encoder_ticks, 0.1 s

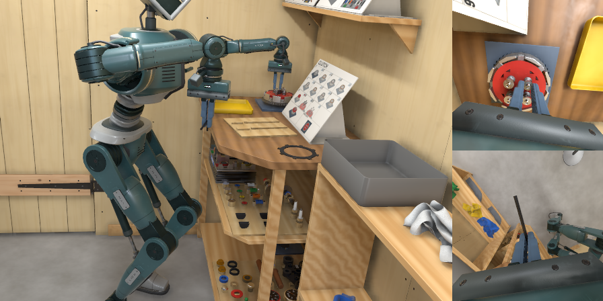R joints 129 74 -114 112 -75 99 -60, 382 -356 1027, 0 0 -100, -99 -13 0, 4. L joints 71 81 -60 67 -97 99 90, 398 628 947, 0 -1 -100, -97 -26 0, 16. Torso joints 347. Base. Camera 758 -1472 1388, -25 90 -35, 95 30 7
3517,2885,756,3327,1195,3178,1368,4,2859,2965,1363,2806,947,3177,3069,16,347,0,0,2048

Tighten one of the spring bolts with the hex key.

3517,2885,757,3327,1195,3178,1368,0,2848,2965,1376,2809,940,3180,3406,16,347,0,0,2048
